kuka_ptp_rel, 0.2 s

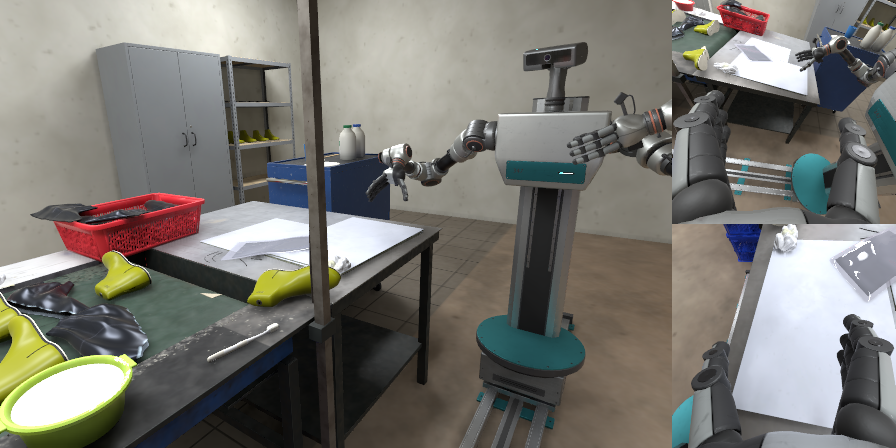R joints -44 41 62 127 -100 65 -107, 378 -511 158, 76 11 -64, 15 -99 0, 126, tips 0 -75 145, 23 74 147, 0 74 147, -23 74 147. L joints 52 38 -23 104 -67 80 -116, 486 120 379, -1 -93 -37, -99 -5 16, 126, tips 0 76 145, 23 -74 147, 0 -74 147, -23 -74 147. Torso joints 617. Base. Camera 1740 201 482, -78 -56 -27, -57 82 -3

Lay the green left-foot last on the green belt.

R: PTP_REL {A1 0.22, A2 0.42, A3 -0.45, A4 -0.23, A5 -0.30, A6 -0.07, A7 0.32}
L: PTP_REL {A1 0.04, A2 -0.18, A3 -0.17, A4 -0.59, A5 -0.05, A6 0.12, A7 -0.35}
SET_base({forward 8.1, left 0.0, turn_left 0.00})
